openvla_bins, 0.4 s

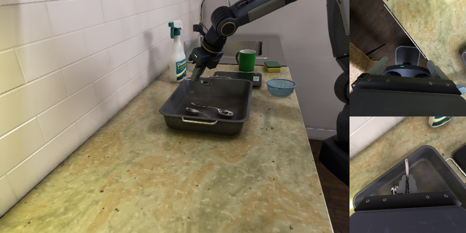R 73 -140 912, -33 63 70, 74 -29 60, 5. L 321 -29 342, 5 89 46, -46 -39 80, 110. Camera 1316, -5 -89 -46

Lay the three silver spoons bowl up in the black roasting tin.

162 123 145 129 125 126 0 128 128 128 128 128 128 255
